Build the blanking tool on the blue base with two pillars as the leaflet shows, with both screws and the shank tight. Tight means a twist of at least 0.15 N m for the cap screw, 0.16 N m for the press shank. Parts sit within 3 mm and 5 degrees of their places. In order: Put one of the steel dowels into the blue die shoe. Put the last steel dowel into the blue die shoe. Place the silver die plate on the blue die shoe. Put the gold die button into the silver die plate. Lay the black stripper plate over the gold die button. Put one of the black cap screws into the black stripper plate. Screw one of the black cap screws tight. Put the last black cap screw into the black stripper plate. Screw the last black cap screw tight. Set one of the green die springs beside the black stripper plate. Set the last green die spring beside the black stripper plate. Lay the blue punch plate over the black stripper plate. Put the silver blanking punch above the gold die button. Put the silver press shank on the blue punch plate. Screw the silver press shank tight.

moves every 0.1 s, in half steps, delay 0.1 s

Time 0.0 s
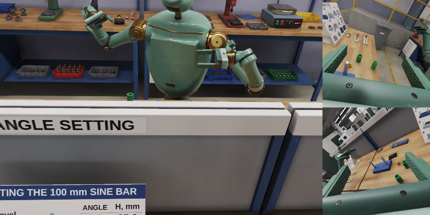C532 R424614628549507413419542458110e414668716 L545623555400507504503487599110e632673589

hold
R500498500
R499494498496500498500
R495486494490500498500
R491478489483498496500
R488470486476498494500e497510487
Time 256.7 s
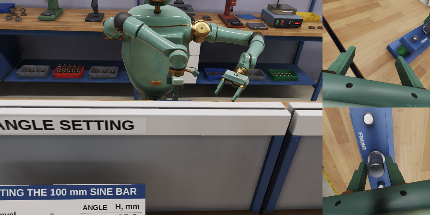C532 R522669538501600501516501401037e460591569 L579663538447559439425500566080e635626638

R496502498501398502500
R497502500500394500500
R500502503500394500500
R501500502501392502500e491528489
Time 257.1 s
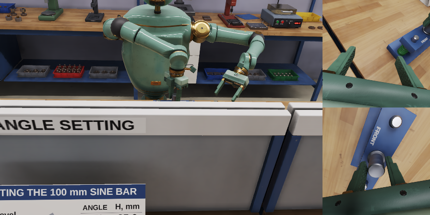C532 R522670538500600500579500438037e456598565 L579663538447559439425500566080e635626638

R501500502501392502500
R501498502501394502500
R500500500501392502500
R500500500501392502500
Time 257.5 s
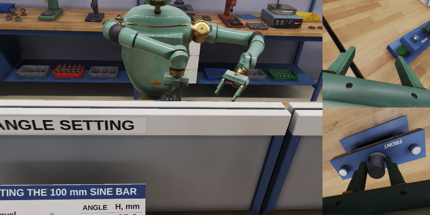C532 R522670538500600500599500515037e455605563 L579663538447559439425500566080e635626638

R500500503501394502500
R500500503500394500500
R500500500500424500500
R500500500500468500500
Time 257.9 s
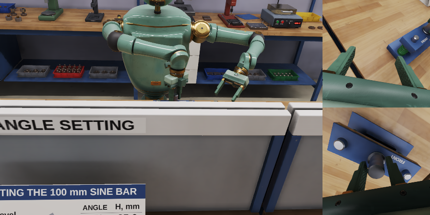C532 R522670538500600500561500580037e453611561 L579663538447559439425500566080e635626638

hold
hold
R498498501500502500463
hold
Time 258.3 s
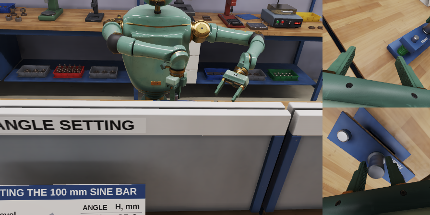C532 R522670538500600500555500584037e453612561 L579663538447559439425500566080e635626638

hold
hold
hold
R500498500500532500500
R498498501500576500500
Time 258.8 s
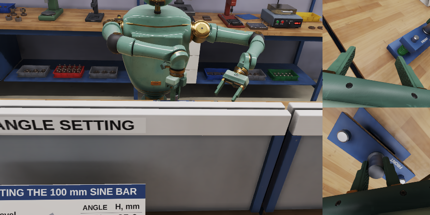C532 R522670538500600501563499578027e453611561 L579663538447559439425500566080e635626638

R498498501498602501500
R498498501498608501500
R498498501497608500500
R497498500497608500500
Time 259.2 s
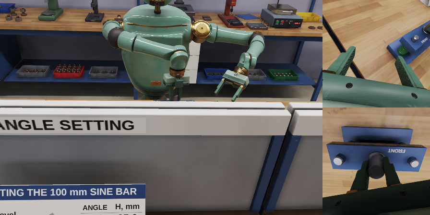C532 R522670538501600501599499511027e455604563 L579663538447559439425500566080e635626638

R497498500498610501500e514460514
R497498500498610501500
R497498500498610501500
R496498501498610501500
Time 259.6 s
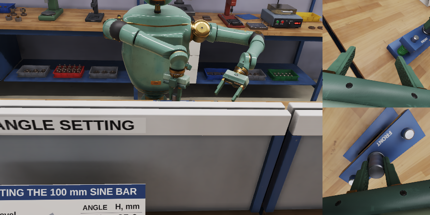C532 R522670538501600501576500435027e457597566 L579663538447559439425500566080e635626638

R496498501498578501500
R496498501500536500500
hold
R498498501500502500500
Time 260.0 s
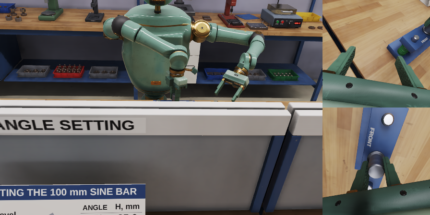C532 R522670538500600501550500413027e459594567 L579663538447559439425500566080e635626638

hold
R498498501500500500510
hold
hold
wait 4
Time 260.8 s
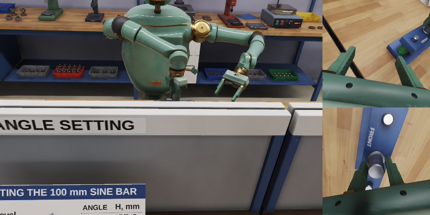C532 R522670538500600501550500413037e459594567 L579663538447559439425500566080e635626638

R498492501
R498480501
R498454501
R495428504
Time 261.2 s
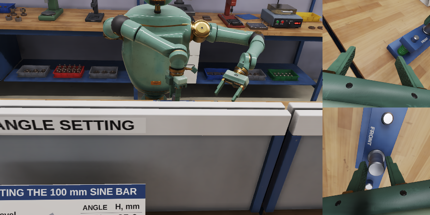C532 R522667538500600501550501413037e458591568 L579663538447559439425500566080e635626638

R469428519
R436450539
R414464550e413440519
R408470552501500502540
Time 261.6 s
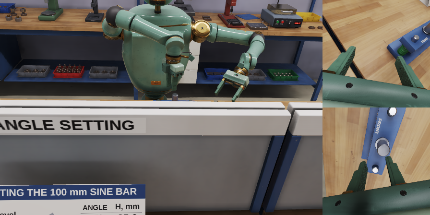C532 R513654543501600500550500413037e445579571 L579663538446559439425500566080e635626638

R421472546501502502540
R437478538501502502525
R461488522
R484496509
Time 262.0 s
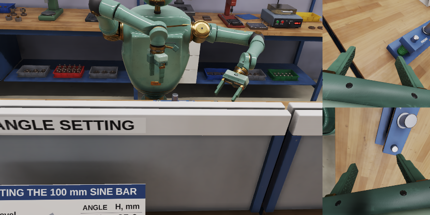C532 R497648552501600499549499413080e431573575 L579663538446559439425500566080e635626638

hold
hold
hold
hold
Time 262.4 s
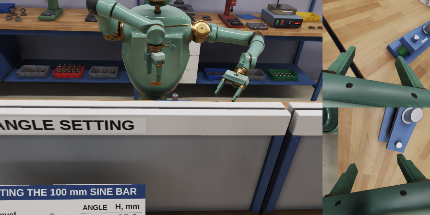C532 R497648552500600500549500413080e431573575 L579663538447559439425500566080e635626638

hold
hold
hold
hold
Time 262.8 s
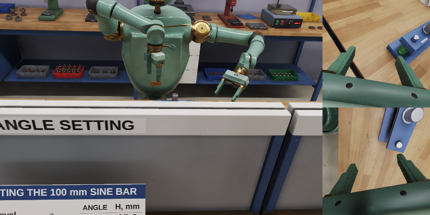C532 R497648552500600500549500413080e431573575 L579663538447559439425500566080e635626638

hold
hold
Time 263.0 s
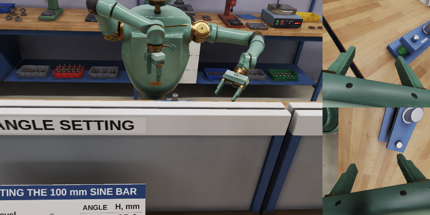C532 R497648552500600500549500413080e431573575 L579663538447559439425500566080e635626638

hold
R498498501
done
